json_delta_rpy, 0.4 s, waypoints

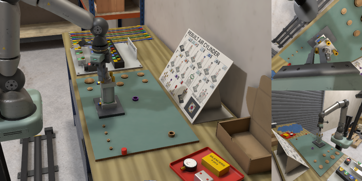R 423 -104 1047, 0 0 -100, 56 83 0, 16. Base. Camera 244 -1329 1667, 23 84 -49, 96 -26 -1

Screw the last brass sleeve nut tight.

{"arm": {"position": {"x": 0.2, "y": 0.1, "z": 0.7}, "rotation": {"roll": 0.0, "pitch": 0.0, "yaw": -4.2}, "grip": 0.10}, "base": {"forward": 0.0, "left": -0.3, "turn_left": 0.0}}
